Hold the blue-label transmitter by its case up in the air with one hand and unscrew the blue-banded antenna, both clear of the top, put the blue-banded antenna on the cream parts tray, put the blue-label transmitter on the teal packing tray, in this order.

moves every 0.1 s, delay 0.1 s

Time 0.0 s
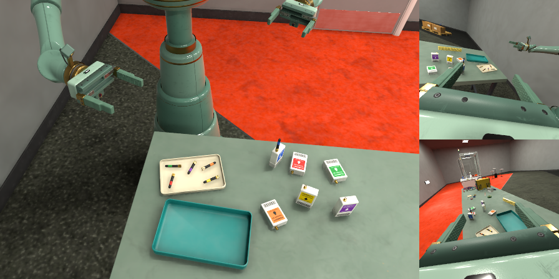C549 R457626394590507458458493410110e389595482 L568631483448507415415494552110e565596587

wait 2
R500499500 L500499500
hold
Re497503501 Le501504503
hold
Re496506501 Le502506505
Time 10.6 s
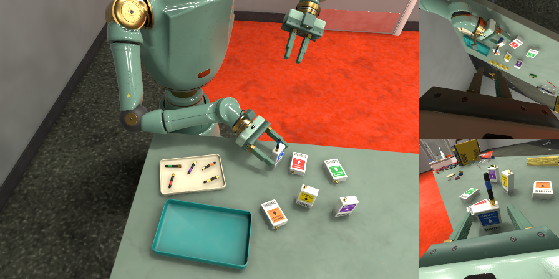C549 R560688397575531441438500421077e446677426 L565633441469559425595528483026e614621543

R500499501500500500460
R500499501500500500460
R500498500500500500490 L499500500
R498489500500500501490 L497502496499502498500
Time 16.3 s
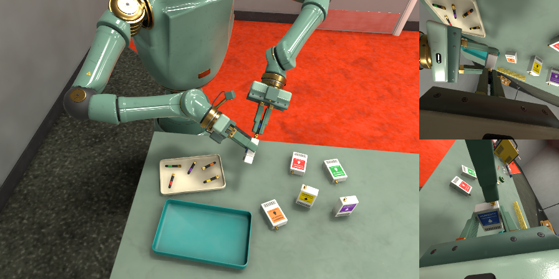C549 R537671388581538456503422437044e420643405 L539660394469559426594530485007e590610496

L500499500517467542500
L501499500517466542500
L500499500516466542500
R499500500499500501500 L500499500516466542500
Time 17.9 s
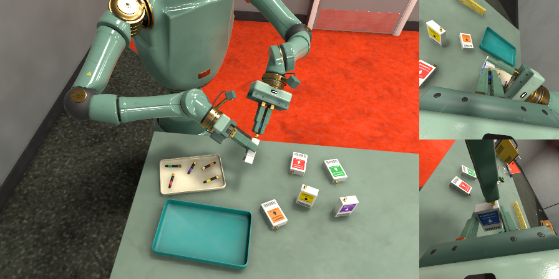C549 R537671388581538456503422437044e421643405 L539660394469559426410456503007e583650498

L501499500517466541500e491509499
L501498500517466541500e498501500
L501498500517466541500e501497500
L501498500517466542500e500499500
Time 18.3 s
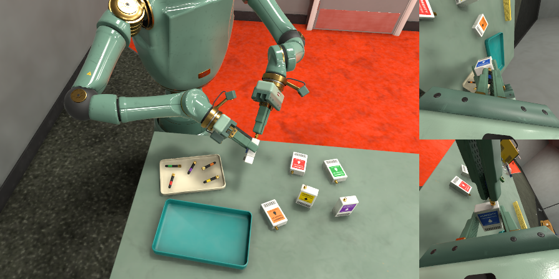C549 R537671388581539456503422437044e421643405 L539660394468559426461421453007e579655498

L501498500517466542500e500500500
L501498501518466541500e501499499
L501498501517466541500e502497500
L501498500517466541500e498502500
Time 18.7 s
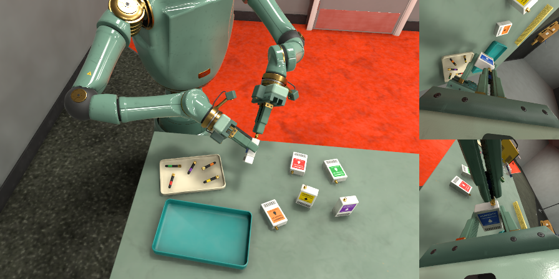C549 R537671388581539456503422437044e421643405 L539660394468559426538437433007e579655498

L501498501517467541500
L501499501516468539500
L502498501510480524500
L502497502504492509500
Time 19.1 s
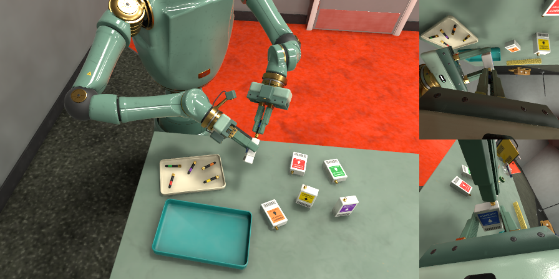C549 R537671388581539456503422438044e421643405 L539660394468559426589492456007e575659497

L502497502
hold
hold
L501497502499500498510
hold
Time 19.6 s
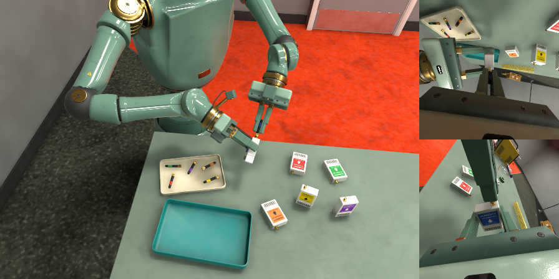C549 R537671388581538456503422438044e421643405 L539659395468559426592502462007e574660497

hold
hold
L499500500496508490500
L499500500490521474500
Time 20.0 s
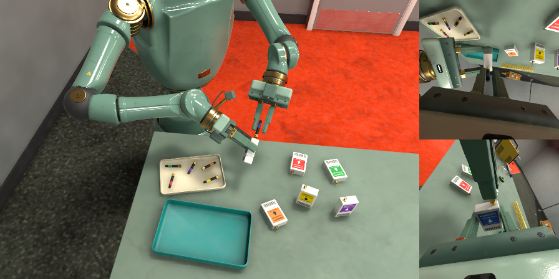C549 R537671388581538456503422438044e421643405 L539659395469559425593500462017e574660498

L499499500485530462500
L499499500483534458500
L500499501483534458500
L500500501483534458500
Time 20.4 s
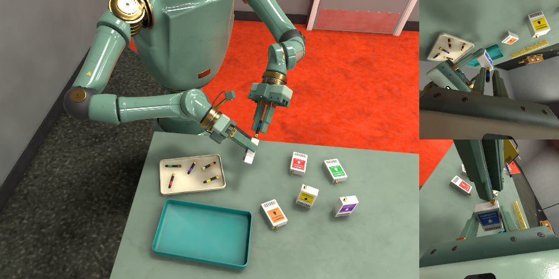C549 R537671388581538456503422438044e421643405 L539659395469559426561452437017e581653498

L499499500483533458500
L499499500483533458500
L499499501483534458500
L500500501483534458500
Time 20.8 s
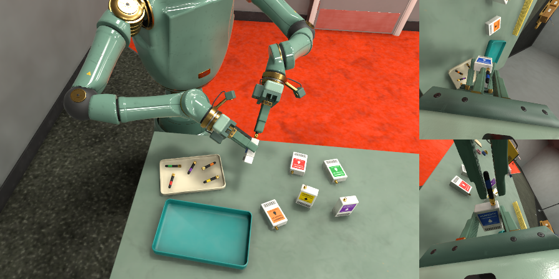C549 R537671388581538456503422438044e421643405 L539659395470559425488420441017e586645498

L500500500482534457500
L500499500483533458500
L499499501483534458500
L499499501483534458500e506474499
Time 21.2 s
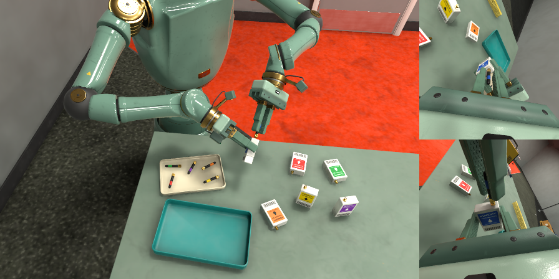C549 R537671388581538456503422438044e421643405 L539659395470559425422440484017e590636498

L500500500483533458500
L500499500483533458500
L499499501483534458500
L499499501483534458500
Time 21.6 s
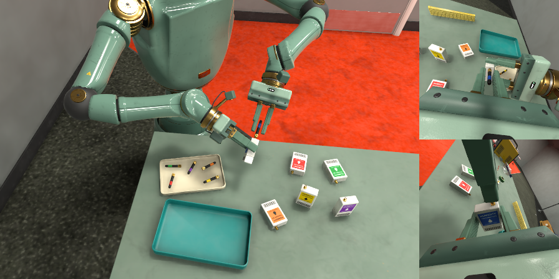C549 R537671388581538456503422438044e421643405 L539659394470559425407499537017e592625497

L499500500483534458500
L499500500483533458500
L499500501483533458500
L499500501483534458500e493472496
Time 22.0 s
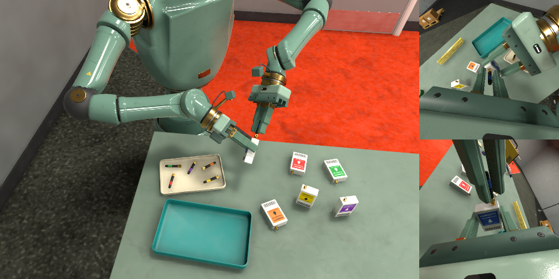C549 R537671388581538456503422438044e421643405 L539659394469559425453559566017e592616497

L500499501483533458500
L500499501483533458500
L499500501483534458500
L499500500483534458500
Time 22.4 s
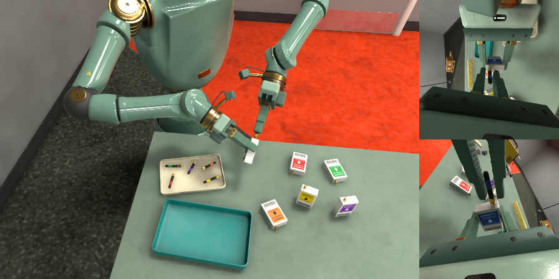C549 R537671388581538456503422438044e421643405 L539659394469559425529581551017e589604495

L499500500483533458500
L499500501483533458500
L499500501483533458500
L499500501483533458500
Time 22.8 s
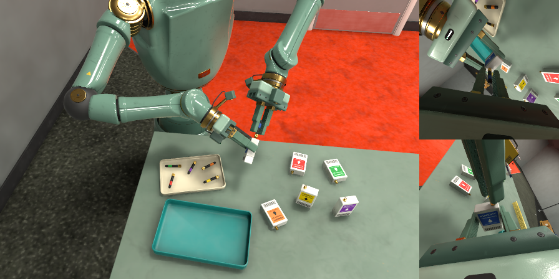C549 R537671388581538456503422438044e421643405 L539659394469559425587550503017e582594493

L500500501483532459500
L500500501483532459500
L500499500487526467500
L499499500494512484500
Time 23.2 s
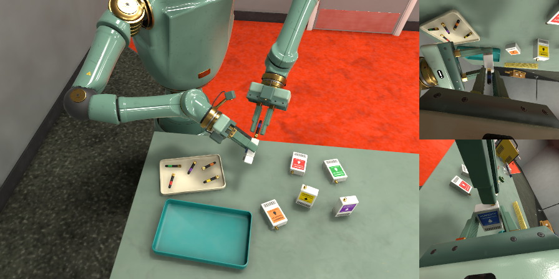C549 R537671388581538456503422438044e421643405 L539660394469559425587486453017e578589492

hold
hold
hold
L500499501500500501483
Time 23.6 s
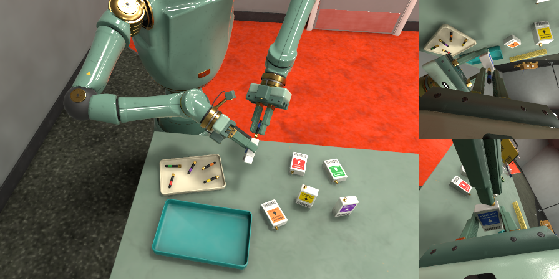C549 R537671388581538456503422438044e421643405 L539660394469559426579472445017e577588492

hold
L500499501500500500500
hold
L499499501504493509500
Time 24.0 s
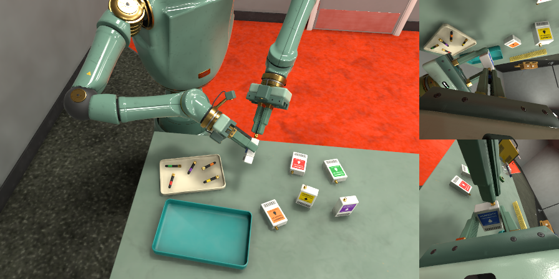C549 R537671388581538456503422438044e421643405 L539659394469559426579472445007e577588492

L499500501511480526500
L500500501515470537500
L500500501517467542500
L500500501517467543500
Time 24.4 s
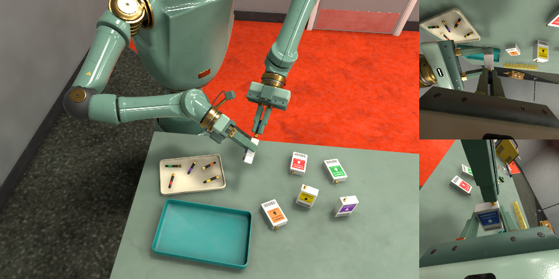C549 R537671388581538456503422438044e420643405 L539659394469559425594506466007e578590492

L499499501517467542500e512515502
L499499501518467542500
L499499500517467542500
L499499501517467541500
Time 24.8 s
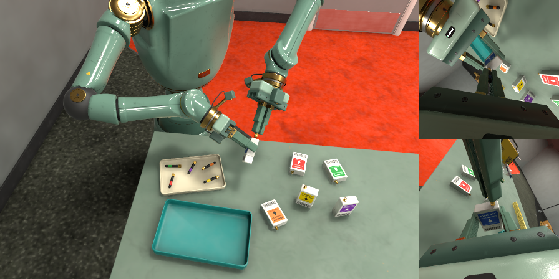C549 R537671388581538456503422438044e420643405 L539659394469559425574564520007e583596494

L500499501517467542500
L500499500516467541500
L499499500517467542500
L499498500517467542500
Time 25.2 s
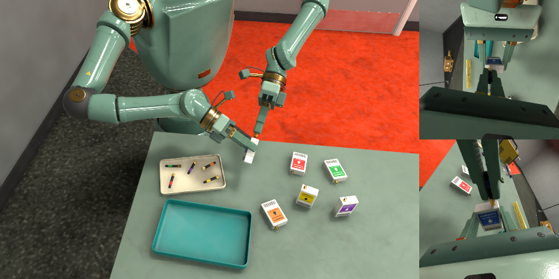C549 R537671388582538456503422438044e420643405 L539660394469559425507580560007e590608496

L500498500517467541500
L500498501517466542500
L500499500517466542500e501522502
L500499500517466542500
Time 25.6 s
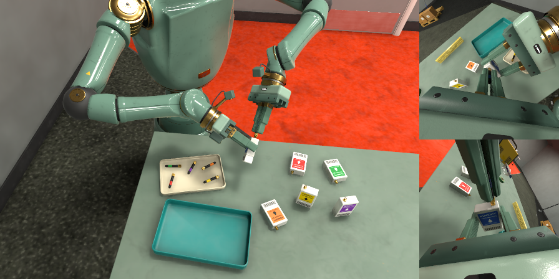C549 R537670388582538456502422437044e420643405 L539660394469559426435544562007e592620497

L500498500517467541500
L500498501517466542500
L500498500517467542500
L500498500517467542500
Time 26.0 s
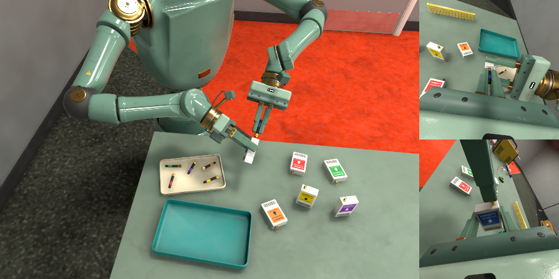C549 R537670388581538456502422437044e420642405 L539660394469559425405480523007e592629498

L500499500518466542500e494519500
L500499501517466542500
L500499501517466542500
L500498501517467542500
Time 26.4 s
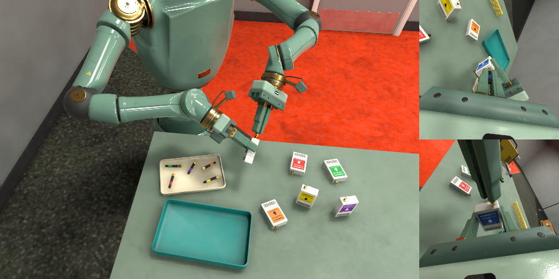C549 R537671388581538456502422437044e421642405 L539660394469559425437429469007e589639498

L501498500517467542500
L501499500517466542500
L501499501517466542500
L500499501517467542500e487518500
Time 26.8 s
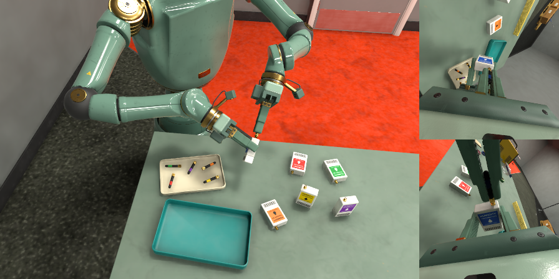C549 R537671388581538456503422438044e421643405 L539659394469559426510424436007e584648498

L500499501517467542500
L500499501517467542500
L500499501517467542500
L501499502513474533500
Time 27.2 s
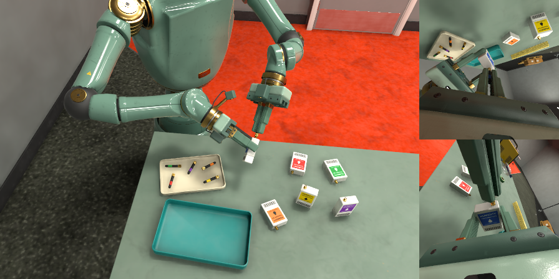C549 R537671388581538456503422438044e421643405 L539659394469559426576469443007e577656497

L501498503507486516500
L501497503502496504500
hold
hold
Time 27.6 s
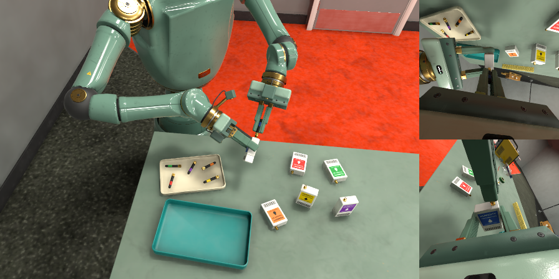C549 R537671388581538456503422438044e421643405 L539659395469559426593501462007e573660497

L500498502499500499510
hold
L500499502500501499500
hold
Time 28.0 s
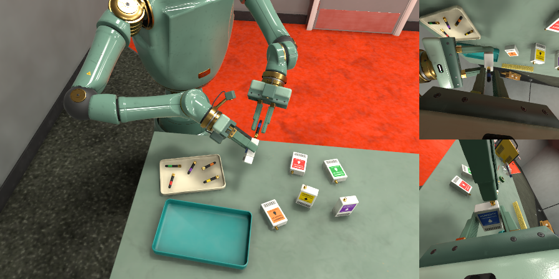C549 R537671388581538456503422438044e421643405 L539659395469559425593501463017e573660498

L499499501499503497500
L499499501493514483500
L499499501486526467500
L500499500483532459500
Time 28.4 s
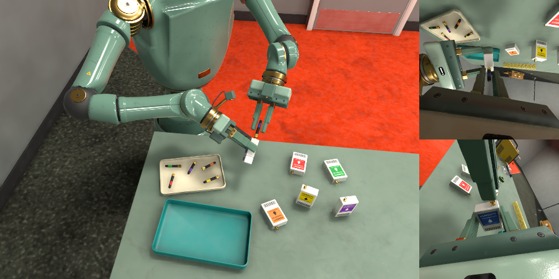C549 R537671388581538456503422438044e421643405 L539659395469559426589490455017e575659498

L500499501483534458500
L500499501483534458500
L500499501483534458500
L500499501483533458500
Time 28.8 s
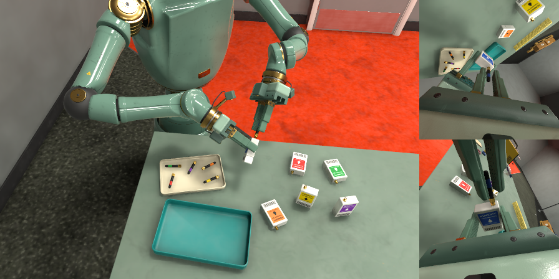C549 R537671388581538456503422438044e421643405 L539659395469559426536435433017e583651498

L500499501483533458500
L500498501483534457500
L500498501483534458500
L500499501483533459500
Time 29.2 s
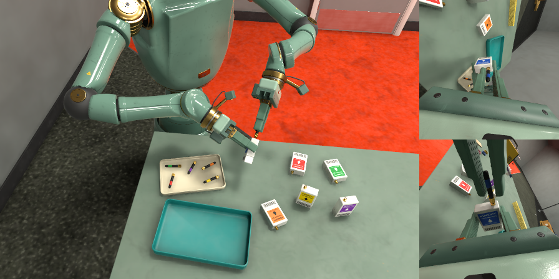C549 R537671388581538456503422438044e421643405 L539659395470560426458421454017e588641498

L500499501483533458500
L500499501483534458500
L500499501483534457500e507474501
L500499501483533458500
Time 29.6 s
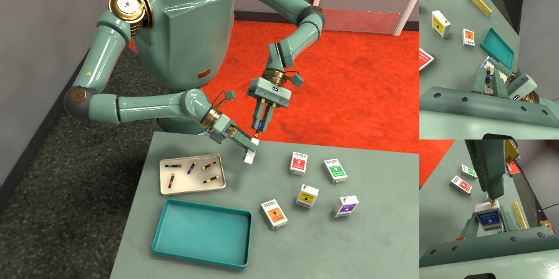C549 R537671388581538456503422438044e421643405 L539658396470559425409459505017e592632499

L499499502483534458500
L500499502483534458500
L500499501483534458500
L500499501483534458500
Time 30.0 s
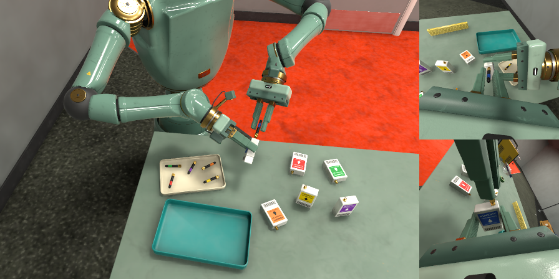C549 R537671388581538456503422438044e421643405 L539658396470559425418523552017e593622498

L500499501483533458500
L499499501483534458500e495472497
L499499501483534458500
L500499501483533458500
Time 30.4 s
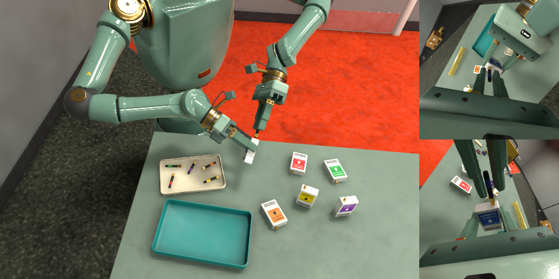C549 R537671388581538456503422438044e421643405 L540658396469559425481573566017e592611498

L500499502483533458500
L500499502483533458500e486470495
L500499501483534458500
L499499501483533458500
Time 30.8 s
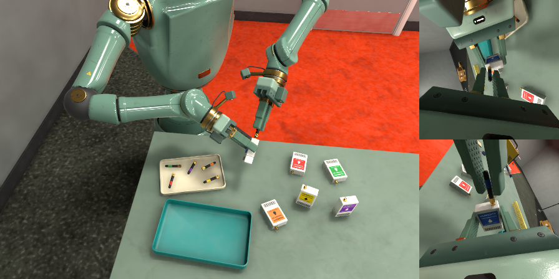C549 R537671388581538456503422438044e421643405 L540658396469559425556575536017e588600496

L500500501483533458500
L500500502483533458500
L500499501483533458500
L499499501483533458500
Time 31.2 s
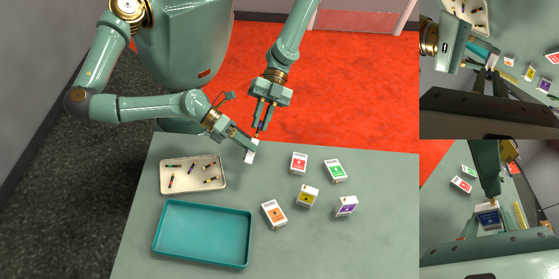C549 R537671388581538456503422438044e421642405 L540658396469559425594528483017e582590495

L500499501484530461500
L500499501490519476500
L500500501497507491500
hold
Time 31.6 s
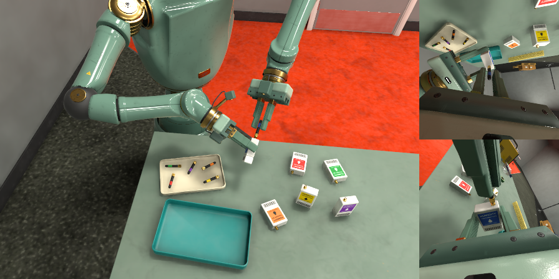C549 R537671388581538456503422438044e421642405 L540658397469559426579473446017e579587494

hold
L500499500500500501483
hold
hold
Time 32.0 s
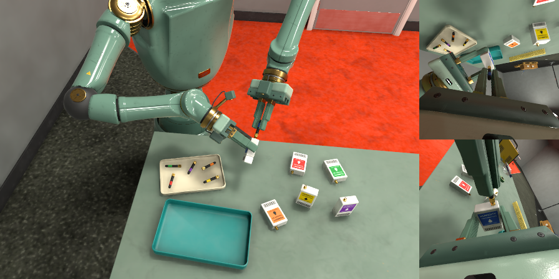C549 R537671388581538456503422438044e421642405 L540658396469559426579472445007e578586494

hold
L500499501501497503500
L500499501507486517500
L500499501513474533500
